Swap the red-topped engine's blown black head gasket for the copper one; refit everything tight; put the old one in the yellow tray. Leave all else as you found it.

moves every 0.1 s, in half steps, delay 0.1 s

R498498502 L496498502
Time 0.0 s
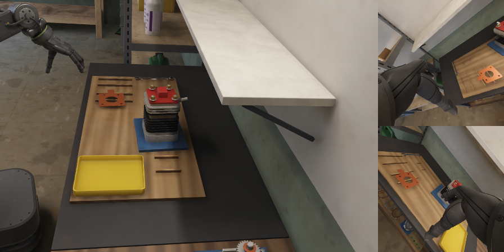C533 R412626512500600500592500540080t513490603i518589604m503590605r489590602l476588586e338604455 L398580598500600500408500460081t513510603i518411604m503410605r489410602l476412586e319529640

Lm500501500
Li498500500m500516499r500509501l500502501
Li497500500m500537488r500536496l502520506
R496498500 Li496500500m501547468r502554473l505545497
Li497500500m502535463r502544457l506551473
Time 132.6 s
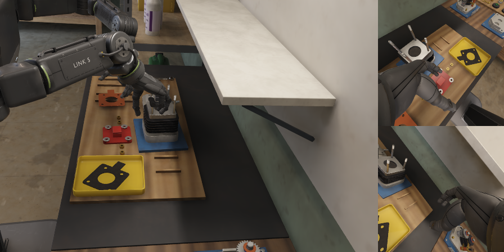C533 R486618445500600500591500541046t513510604i520568606m506569605r492534555l482533550e419576375 L449640519443576468418453533076t512505604i520416605m506416605r492466556l482467549e407595600

L465528605498558462500
L467540607498558464500e418518552
L471550608498556464500e419520544
L471556604497556466500e424516537
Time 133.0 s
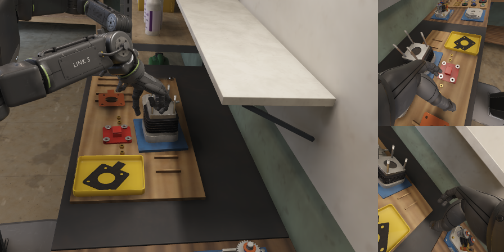C533 R486618445500600500591500541046t513510604i520568606m506569605r492534555l482533550e419576375 L443649541456589487428475565076t512505604i520416605m506416605r492466556l482467549e391599611

L473558604498556464500
L473558604498556464500
L473558606498554464500
L473560606498554464500
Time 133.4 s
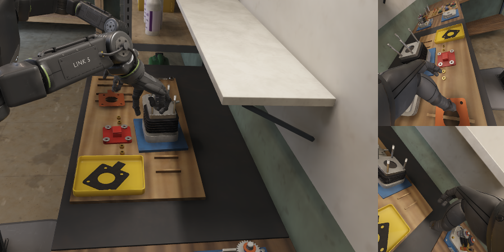C533 R486618445500600500591500541046t513510604i520568606m506569605r492534555l482533550e419577375 L439658558472596496447488584076t512505604i520416605m506416605r492466556l482467549e377602616

L473560604497554466500
L474556600497552466500
L475552590499548468500
L481538568500538476500
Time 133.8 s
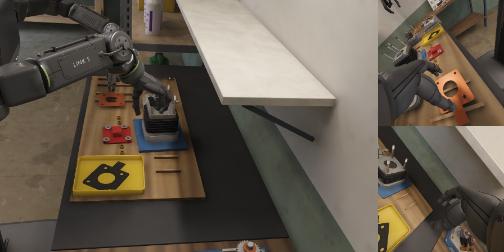C533 R486618446500600500591500541046t513510604i520568606m506569605r492534555l482533550e419577375 L435670579495600500479499598076t512505604i520416605m506416605r492466556l482467549e367603618

L487524545500526484500
L494512523
hold
hold
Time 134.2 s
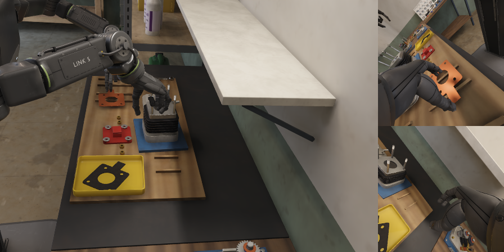C533 R486618445500600500591500541046t513510604i520568606m506569605r492534555l482533550e419577375 L434673583500600499487501599076t512505604i520416605m506416605r492466556l482467549e365604618

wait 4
L500498498
hold
hold
hold
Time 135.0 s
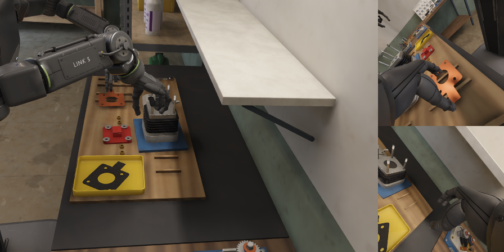C533 R486618445500600500591500541046t513510604i520568606m506569605r492534555l482533550e419577375 L434673583500600500487500599076t512505604i520416605m506416605r492466556l482467549e366604618

hold
Li500499500r500500501
Lt500502500i499497500m499498500r500502510l501502505
Lt500504499i498496499m498496500r499493531l501499523
Lt500505499i498496499m498495500r497465544l498479539
Lm499496500r498445534l494448531
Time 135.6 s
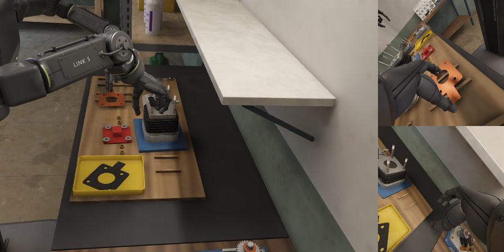C533 R486618445500600500591500541046t513510604i520568606m506569605r492534555l482533550e419577375 L434673583500600500487500599081t512510603i518411604m504412605r490449597l481459583e366604618

Lr499457516l492448513
Lr500474500l497468498
Lr500489498l500489496
L498502498t500497501i500506501m500503500r500499498l501499500
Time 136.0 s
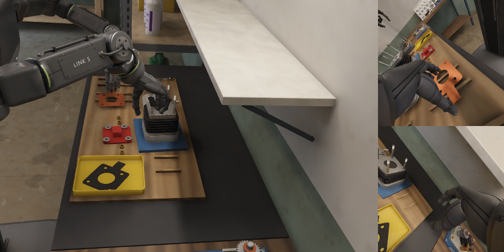C533 R486618445500600500591500541046t513510604i520568606m506569605r492534555l482533550e419577375 L434673583500600500487500599081t512511603i518411604m504411605r489412603l476415588e366604618

L498518496t500495501m500505500r500504499
L497532494m500505500r500504500
L499538494t500497501m500501500
L498532498m500501500
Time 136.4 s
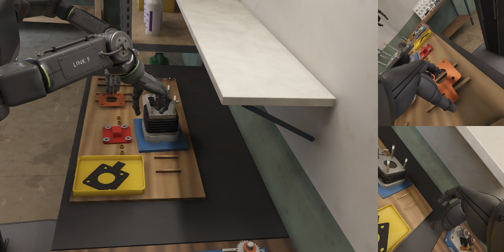C533 R486618445500600500591500541046t513510604i520568606m506569605r492534555l482533550e419577375 L434677582500600500487500599077t512506604i518417605m504416605r489416602l477416588e367606617

L498522504
L497514510
L494508516
L494504519e504494500
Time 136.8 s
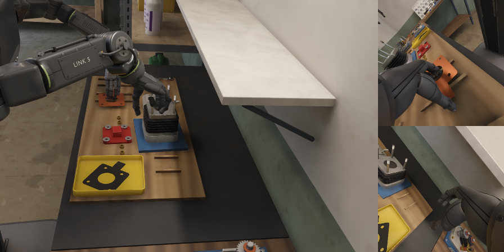C533 R486618445500600500591500541046t513510604i520568606m506569605r492534555l482533550e419577375 L434681583500600500487500599076t512505605i518417605m504416605r489416602l477416588e367607617

L496502516
hold
hold
hold
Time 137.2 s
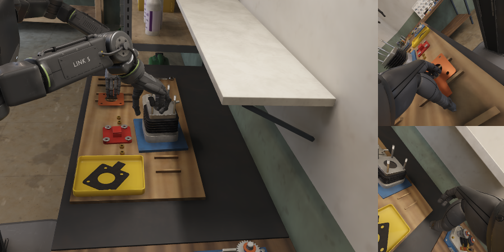C533 R486618445500600500591500541046t513510604i520568606m506569605r492534555l482533550e419576375 L434681585500600500487500599076t512505605i518416605m504416605r489416602l477416588e367606617

hold
L499504492500504498500
L502510484500506498500t500499499i500504500m500503500r500503500
L502510484500506500500t500497499i500506500m500505500r500505500l500502501
Lt500496499i500506500m500505500r500505500
Lt500495500i500506500m500505500r500505500
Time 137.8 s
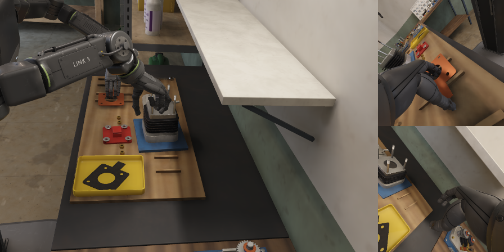C533 R486618445500600500591500541046t513510604i520568606m506569605r492534555l482533550e419576375 L434683583500600500490500599068t512502604i518422605m504420605r489420602l477418589e369607617

Lt500493500i500506500m500506500r500505500l500502501
Lt500493500i500506500r500505500
Lt500499500i500501500m500505500r500505500l500502501
Lm500505500r500499500l500504501
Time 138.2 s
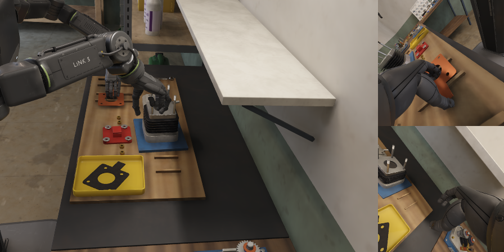C533 R486618445500600500591500541046t513510604i520568606m506569605r492534555l482533550e419576375 L434683583500600499490501599060t513498604i518426605m504424605r489424602l477419590e369607617

Lm500505500r500499500l500504502
Lm500505500l500503501
Lm500505500l500507501
Lm500505500
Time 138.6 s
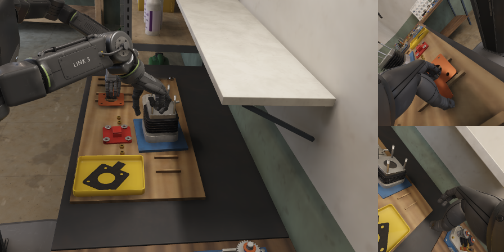C533 R486618445500600500591500541046t513510604i520568606m506569605r492534555l482533550e419576375 L434683583500600499490501599059t513499604i518426605m504430605r490424602l477426592e369607617

Lm500505500l500505500
Lt500496500i500502500m500499500l500504500
Lt500489500i500506500m500501500r500501500
Lt501482500i500509500m500502500r500502500
L498498500t501479499i500510500m500505499r500503500
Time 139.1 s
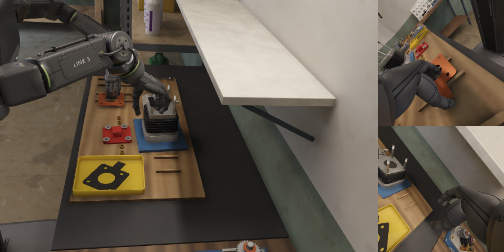C533 R486618445500600500591500541046t513510604i520568606m506569605r492534555l482533550e419576375 L434683583500600499490501599054t513496604i518427605m504431605r490424602l477433592e369607617

L498488500t501482499i500510500
L498480500t500483498i500514499m500506499r500505500l500505500
L498474500i500515499m500506500r499506500l500504500
L498472500
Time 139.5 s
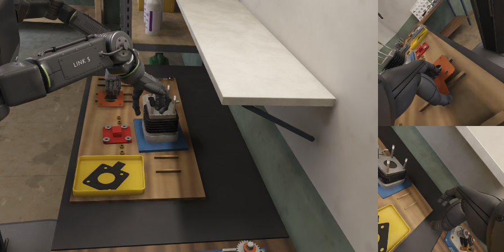C533 R486618445500600500591500541046t513510604i520568606m506569605r492534555l482533550e419576375 L434681583500600500490500599045t514490604i517429605m504434605r490424602l477435592e368606617

L498470500t499485499r499506500
L498472500
L498480500
hold
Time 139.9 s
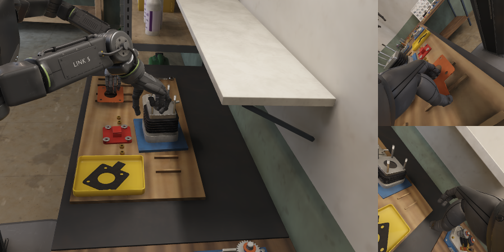C533 R486618445500600500591500541046t513510604i520568606m506569605r492534555l482533550e419576375 L434675583500600500490500599045t513491604i517430605m504436605r490426602l477436592e367605617

hold
hold
L505476492498498500500
L511450487494498497500
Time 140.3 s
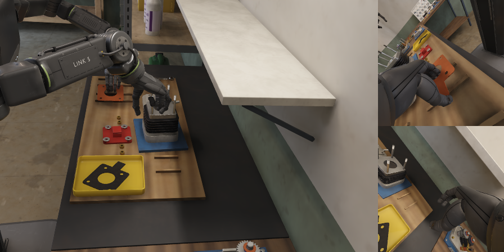C533 R486618446500600500591500541046t513510604i520568606m506569605r492534555l482533550e419576375 L434674583500600499490501599045t513491604i517430605m504436605r490426602l477436592e367604617

L520418480490498497500
L527400475488496495500
L531390471486496495500
L535390467486496495500
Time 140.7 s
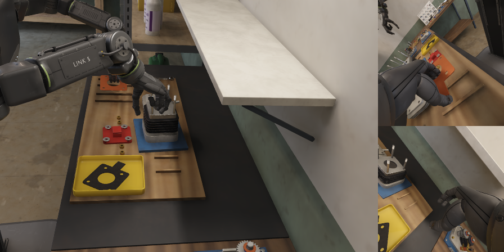C533 R486618445500600500591500541046t513510604i520568606m506569605r492534555l482533550e419576375 L440655578503600492487508599045t513491604i517430605m504436605r490426602l477436592e367601618

L542396458484496496500e530482497
L551406449484496496500
L561422438488496497500
L568438426t499483499i502512499m500504499l501500500
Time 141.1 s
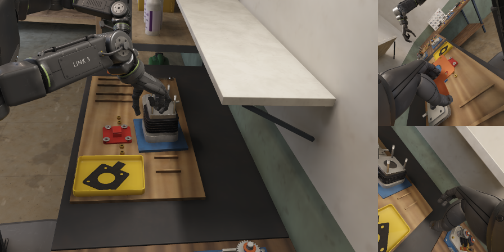C533 R486618446500600500591500541046t513510604i520568606m506569605r492534555l482533550e419576375 L449640570505599485485516598045t513491604i516430605m504436605r490426602l477436592e374599617

L575456419
L579472414498500498500
L579486412e595502455
L580492410e596500447
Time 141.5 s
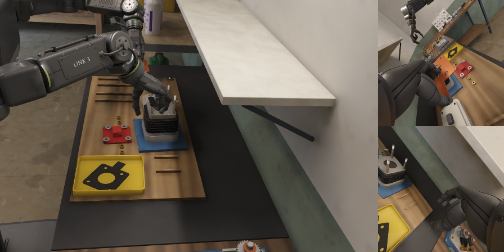C533 R486618445500600500591500541046t513510604i520568606m506569605r492534555l482533550e419576375 L463634555505598484485517597046t512492604i518430605m504436605r491426602l477436592e391599611

L580496410e597496439
L579496412
L577496413
L572496421r498505500l499500500
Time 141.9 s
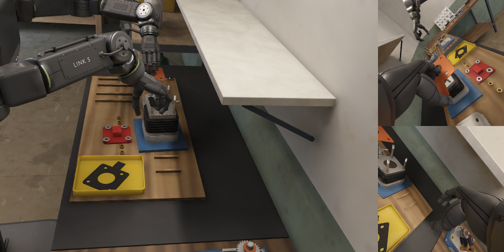C533 R486618445500600500591500541046t513510604i520568606m506569605r492534555l482533550e419577375 L478634539505598483485517597046t512492604i518430605m504436605r491426602l477436592e408599599

L557498437
L536498457
L516498480
L505498494
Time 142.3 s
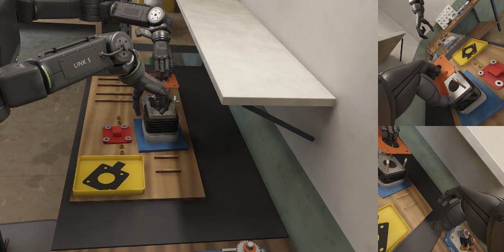C533 R486618445500600500591500541046t513510604i520568606m506569605r492534555l482533550e419577375 L487633529505598484485517597046t512492604i518430605m504436605r490426602l477436592e416599590

hold
hold
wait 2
Lt501482498r498505500
hold
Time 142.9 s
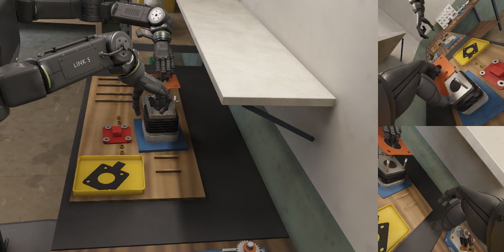C533 R486618445500600500591500541046t513510604i520568606m506569605r492534555l482533550e419577375 L487634529506598483485517597045t512491604i518430605m504436605r490426602l477436592e416599590

L496498504
hold
hold
hold
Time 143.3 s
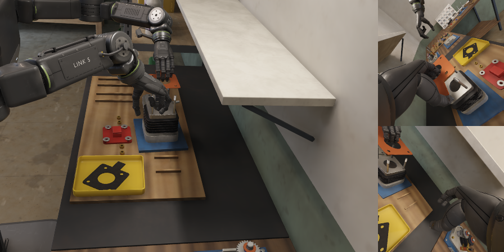C533 R486618445500600500591500541046t513510604i520568606m506569605r492534555l482533550e419577375 L487634530506598483485517597045t513491604i518430605m504436605r490426602l477436592e416599590

L496514502
L496528500500498500500
L496536500
L496532500e500510498
L496522502
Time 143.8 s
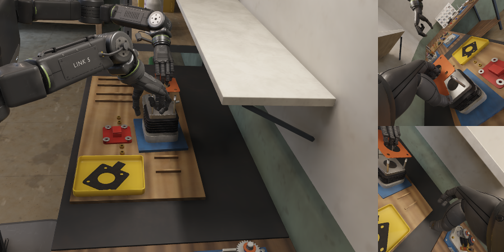C533 R486618445500600500591500541046t513510604i520568606m506569605r492534555l482533550e419577375 L487639529506598484484517597045t513491604i518430605m504436605r490426602l477436592e416601590

hold
hold
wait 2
L498502500
L498508500
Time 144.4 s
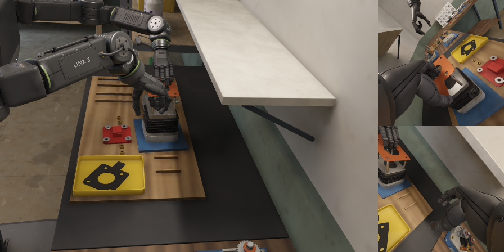C533 R486618445500600500591500541046t513510604i520568606m506569605r492534555l482533550e419577375 L487641530506598484484517597045t513491604i518430605m504436605r490426602l477436592e416602590

L496510500
L496512502
L496512502
L498512502
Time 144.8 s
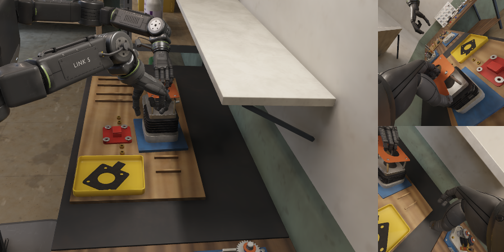C533 R486618445500600500591500541046t513510604i520568606m506569605r492534555l482533550e419577375 L487643529506598484484517597045t513491604i518430605m504436605r490426602l476436592e416603590

L498512502
L496512502
L496512502
L496512502
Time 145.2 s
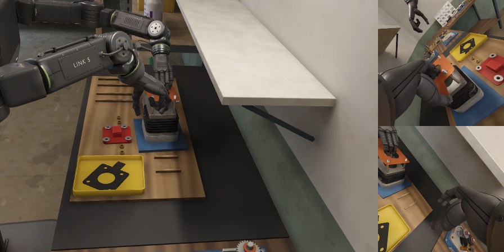C533 R486618445500600500591500541046t513510604i520568606m506569605r492534555l482533550e419577375 L487646529506598484484517597045t513491604i518430605m504436605r490426602l476436592e415604590

L498512502
L498512502
L498512502
L496512502
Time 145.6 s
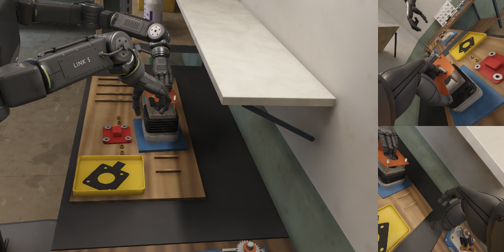C533 R486618445500600500591500541046t513510604i520568606m506569605r492534555l482533550e419577375 L487648529506598484484517597045t513491604i518430605m504436605r490426602l476436592e415606589

L496512502
L496510502
L498510502
L498512502
